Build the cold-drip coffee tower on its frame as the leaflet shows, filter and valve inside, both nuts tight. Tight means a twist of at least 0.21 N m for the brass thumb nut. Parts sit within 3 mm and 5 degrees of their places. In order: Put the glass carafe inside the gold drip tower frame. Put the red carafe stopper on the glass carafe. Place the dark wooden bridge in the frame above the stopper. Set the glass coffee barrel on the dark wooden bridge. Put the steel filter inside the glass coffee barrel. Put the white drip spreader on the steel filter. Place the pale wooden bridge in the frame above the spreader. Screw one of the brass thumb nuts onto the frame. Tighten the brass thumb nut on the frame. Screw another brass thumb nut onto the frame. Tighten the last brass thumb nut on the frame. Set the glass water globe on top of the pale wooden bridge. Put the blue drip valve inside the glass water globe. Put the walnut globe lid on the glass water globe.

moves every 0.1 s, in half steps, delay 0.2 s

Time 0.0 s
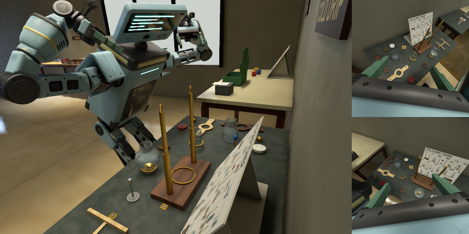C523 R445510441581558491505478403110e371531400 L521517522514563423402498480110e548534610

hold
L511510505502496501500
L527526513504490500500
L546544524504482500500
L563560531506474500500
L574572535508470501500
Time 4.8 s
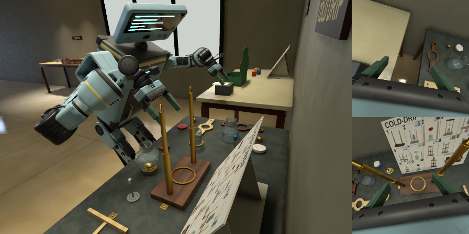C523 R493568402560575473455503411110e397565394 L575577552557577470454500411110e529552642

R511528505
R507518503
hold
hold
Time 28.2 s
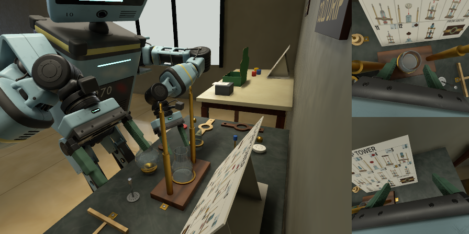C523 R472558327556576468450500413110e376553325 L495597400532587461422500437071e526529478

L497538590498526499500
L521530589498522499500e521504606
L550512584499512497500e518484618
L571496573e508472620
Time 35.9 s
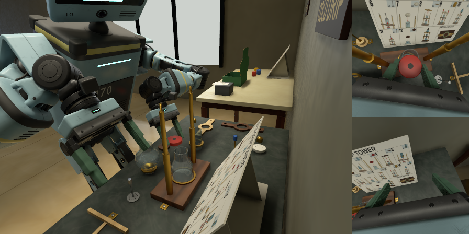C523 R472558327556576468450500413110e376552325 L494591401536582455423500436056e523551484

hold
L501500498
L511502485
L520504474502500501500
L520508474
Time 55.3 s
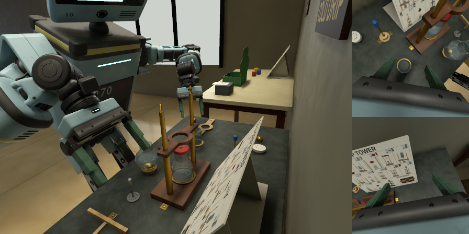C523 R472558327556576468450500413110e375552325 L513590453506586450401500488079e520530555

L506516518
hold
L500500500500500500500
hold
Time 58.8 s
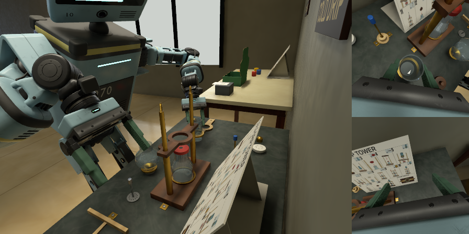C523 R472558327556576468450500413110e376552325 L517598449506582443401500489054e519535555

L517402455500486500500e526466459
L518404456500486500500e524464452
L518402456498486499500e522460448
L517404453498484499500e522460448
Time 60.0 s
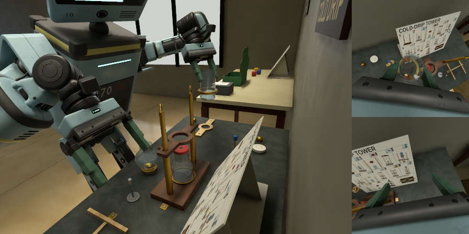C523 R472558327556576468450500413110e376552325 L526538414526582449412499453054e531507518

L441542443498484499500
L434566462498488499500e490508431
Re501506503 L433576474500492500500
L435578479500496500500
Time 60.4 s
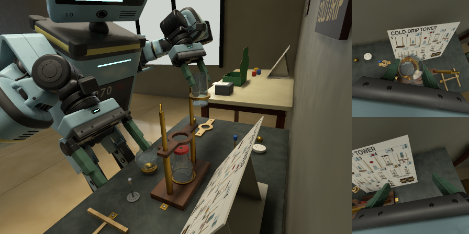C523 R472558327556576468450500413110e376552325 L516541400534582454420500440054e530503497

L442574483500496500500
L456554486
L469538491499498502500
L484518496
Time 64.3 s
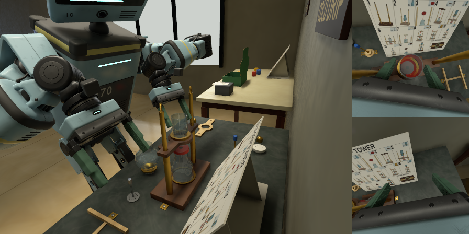C523 R472561329554578469451500413103e376553325 L498569397536582455423499437074e527516480

R474572558510490522460 L477526566499488497500
R472576562510490522471 L486566566499484497503e504534506
R472574566510488522500 L492586566499482497500e506546507
R472572568510488524500 L500584567497482497500e506554516
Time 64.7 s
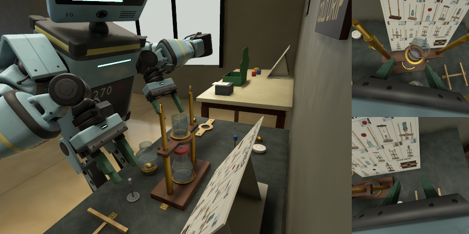C523 R466575340545587478457500410046e375557327 L493570410540581457427500431081e528515483

R471570570510490524500 L518578570497482497500e510554534
R472564573510490524500 L537570572497482497500e514544556
R470560576511492526500e531528513 L560554568497484497500e515528578
R471552579512494529500e544510503 L581538562498486495500e515510595
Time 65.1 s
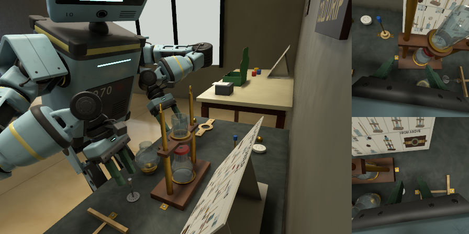C523 R460591356531594488465500406038e376563330 L495588425548579461437500422081e530526488

R476538572509500530500e555498499 L591524553500488496500e512494600
R478526564509504530500e559496499 L598516545499490497500e503484601
R484516550510504524500e548494498 L603516539497490497500e499484595
R490508535506502516500e534492497 L603518534497492497500e494490582
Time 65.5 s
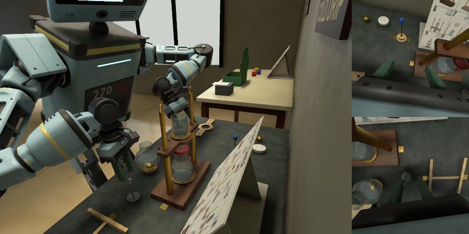C523 R455601372510599496468499405038e385567332 L513596437554576465446501416081e533529507

R495502517503500508500e518494499 L603520528497494497500e492494566
L604528521499494497500e491500548
L602532514500494496500e493508532
L600536509498496495500e496508520
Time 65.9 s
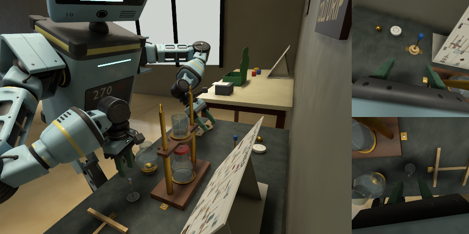C523 R453602378500600500467500406038e393565331 L536600444558574467451500413081e532526525

L602540505497496497500e498510504
L599542502497496497500e500514494
L596542499e502518486
L587540499499498497500e501520481
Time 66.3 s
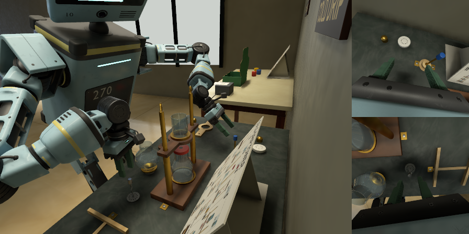C523 R453602378500600500467500406038e393565331 L558609446561572468454500411081e531528529

L568530498e501516481
L546520500499498497500e502512486
R498502499 L522510498
hold
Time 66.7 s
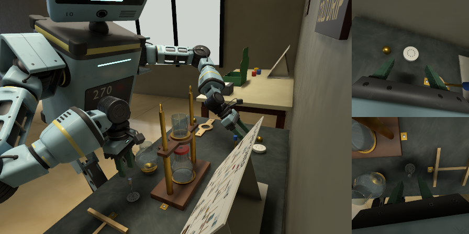C523 R453602378500600500467500406038e393565331 L575616446563571469455500411081e531532526

hold
hold
R502522501e499494497
R502542501e495492496
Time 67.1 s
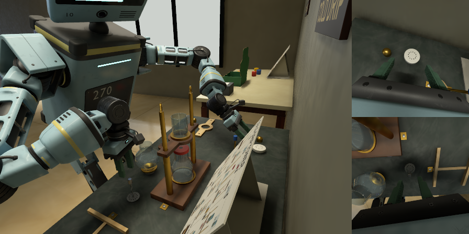C523 R452602378500600500467500406038e393565331 L577617446563571469455500411081e531533525

R502548501e492500499
R500542500
R500524500
R500508500
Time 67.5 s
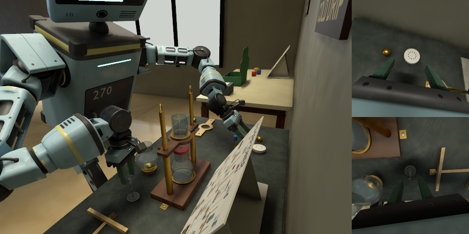C523 R453611378500600500467500406038e392565331 L577617446563571469455500411081e531533525

hold
R500500500500502500462
hold
hold
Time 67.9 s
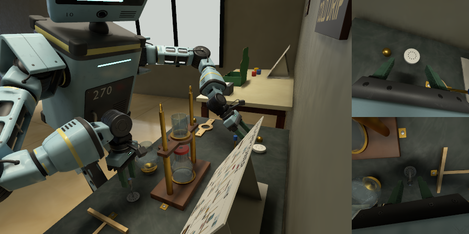C523 R453613378500600500467500406037e391566331 L577617446563571469455500411081e531533525

hold
hold
hold
R500478500
R501454503
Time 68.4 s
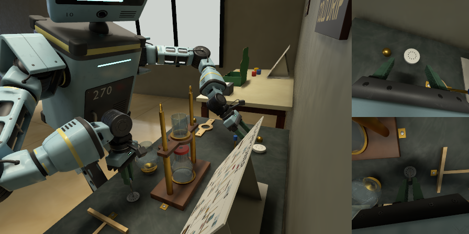C523 R453613378500600500466500406013e391566331 L577617446563571469455500411081e531533525

R503432508502498501500e530470486
R504418517502496501500e546446478
R508408527500492500500e564426477
R512404538499492502500e577418482
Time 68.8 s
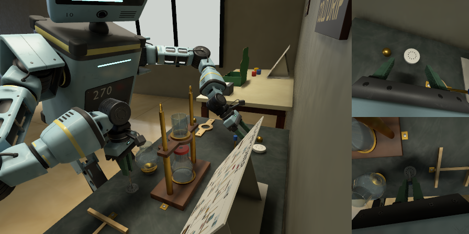C523 R453601379500600500467500406013e394562329 L577617446563571469455500411081e531533525

R514402545501490503500e582408491
R514402545502490501500e577398497
R519402543502490501500e570388503
R525402539502492501500e564398513
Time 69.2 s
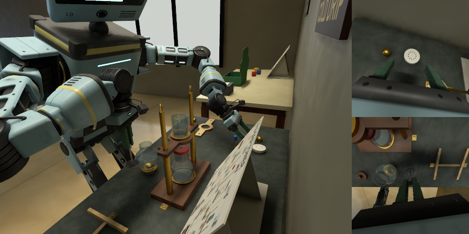C523 R456580388500600500474500404013e410545326 L577617446563571469455500411081e531533525

R536402532502494501500e556404521
R546408526500494500500e548412524
R560414516500494500500e540416528
R573424507e533428529
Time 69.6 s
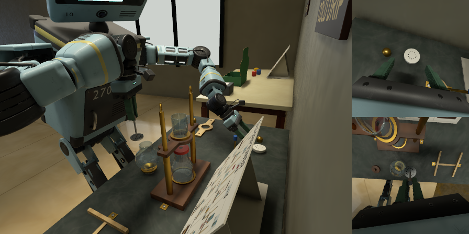C523 R462559395500600500479500402013e424523328 L577617446563571469455500411081e531533525

R586436497e536444534
R592448493501498498500e533448535
R594468492501492498500e535462536
R593482495499486497500
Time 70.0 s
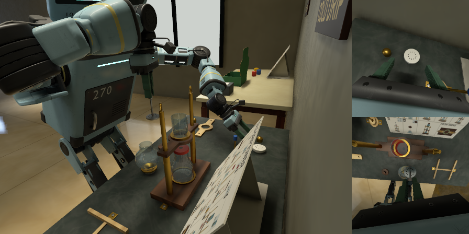C523 R478543396499600500482500402013e432507335 L577617446563571469455500411081e531533525

R572500499499482497500
R547512502499484497500
R523512501
R509504499500496500500
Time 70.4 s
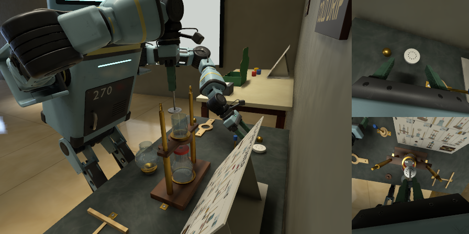C523 R496540396499600500492500400013e440502342 L577617446563571469455500411081e531533525

R500500500500498500500
hold
R500504500
R500522500
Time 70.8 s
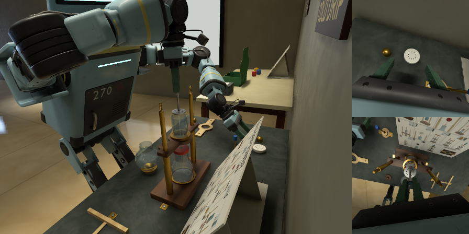C523 R497541396500600500495500400013e442503344 L577617446563571469455500411081e531533525

R500542500
R500556500
R498564499
R498566499
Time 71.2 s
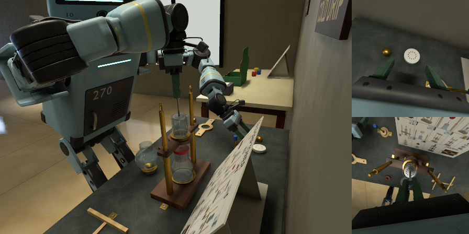C523 R498547396500600500495500400013e442506343 L577617446563571469455500411081e531533525

R498564499
R498558499
R500546500
R500532500
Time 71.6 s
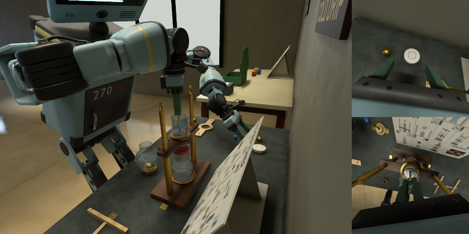C523 R497562396500600500495500400013e442513341 L577617446563571469455500411081e531533525

R500520500
R500510500
hold
hold
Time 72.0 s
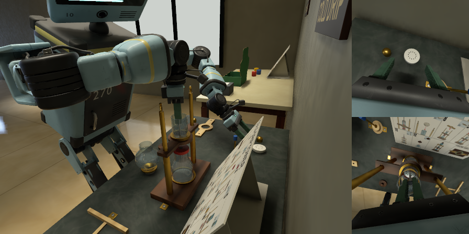C523 R497568396500600500495500400013e442517341 L577617446563571469455500411081e531533525

R500500500500500500510
R500500500500500500505
hold
hold
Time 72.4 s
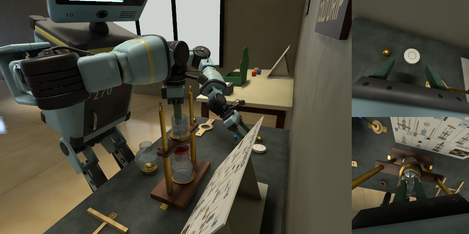C523 R497568396500600500495500400023e442518341 L577617446563571469455500411081e531533525

hold
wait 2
R500478500 L508510490
R500456500 L518522484
R502440496 L524530480
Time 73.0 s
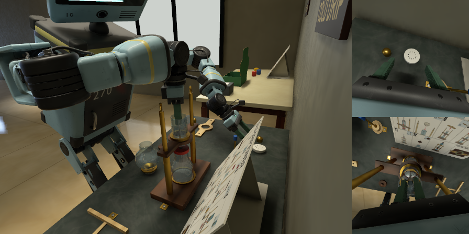C523 R497568396500600500495500400018e442518341 L577617446563571469455500411081e531533525

R500440489500502500500 L527534481
R501454461499506493500e472472480 L529534482
R501474429497510486500 L528532484
R501488403497514481500 L523526486e498514469
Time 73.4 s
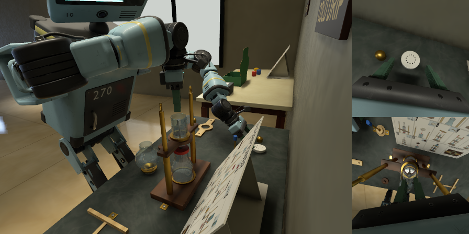C523 R497556394501600500494500400018e442512341 L583624442563571469455500411081e531537519

R500496392498514478500 L518520488500502500460
R491504392497514475500 L511510494500502500460
R478512396496514474500 L503504499500500500460
R458522409493512471500 L500498500498500499460
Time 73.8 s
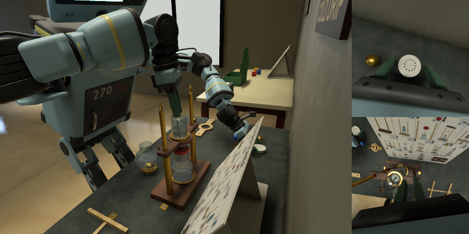C523 R497553373516599498484500401018e428511331 L587629439563571468455500411073e531541512

R441530419492510468500 L500500500500500500490
R431538430493512471500 L500498500500500500490
R431544432492516473500e369528482 L500498500500500500490
R434552434491520475500e377524494
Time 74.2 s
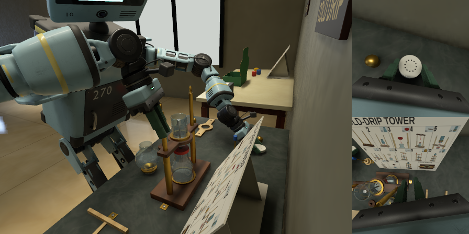C523 R487559353537593490475500403018e404517321 L588630439563571468455500411056e531541512

R437554433492522477500
R441556432491524479500
R447550435491524481500
R460540451493518486500 L500500500
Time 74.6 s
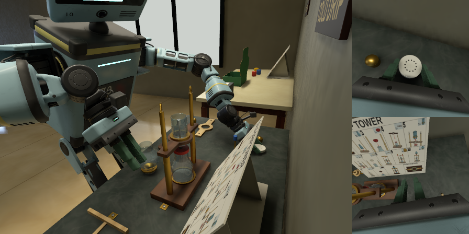C523 R473570338551583478460500408018e377523319 L588630439563571468455500411056e531541512

R473528467495512491500
R485514483498506495500
hold
R500500500
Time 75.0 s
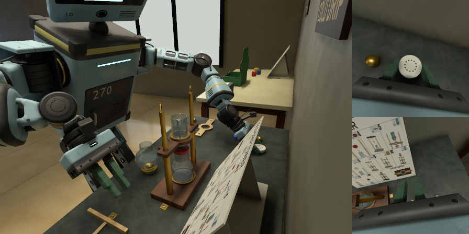C523 R465578329555577467449500414018e362526322 L588629439563571468455500411056e531541512

hold
L500496500
L500478500
L497456501
L488434502e508452523
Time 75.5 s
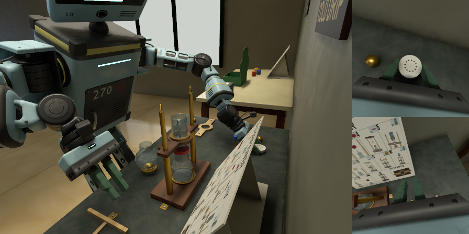C523 R465578329555577467449500414018e361526322 L588629439563571468455500411056e531541512

L477420503e507442531
L460412507e504442538
L445412507e500444541
L438412509e497448538
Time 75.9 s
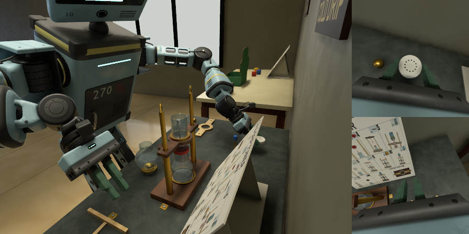C523 R465578328555577467449500414018e361526322 L585616439563571468455500411056e532532517

L436412508e495452539
L438412509e492454534
L438414509e491454533
L437412506e490452524
